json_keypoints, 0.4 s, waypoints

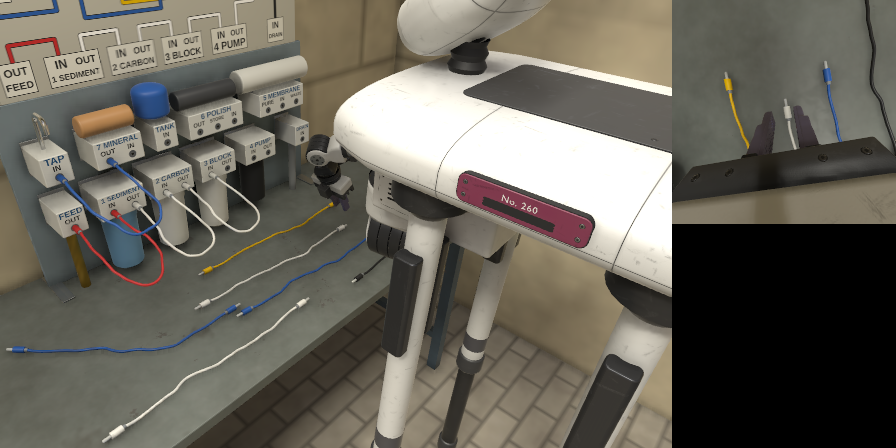R 659 -324 96, 0 -42 -91, -100 0 0, 28. Base. Camera -154 637 855, 54 -63 -55, -74 -67 3
{"arm": {"points": [658.7, -273.7, 204.6, 682.6, -324.3, 95.8, 635.1, -324.2, 95.7]}, "base": [0.0, 0.0, 0.000]}

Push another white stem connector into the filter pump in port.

{"arm": {"points": [660.8, -269.9, 121.2, 683.1, -322.6, 13.1, 635.6, -321.3, 13.1]}, "base": [0.1, 0.0, 0.000]}
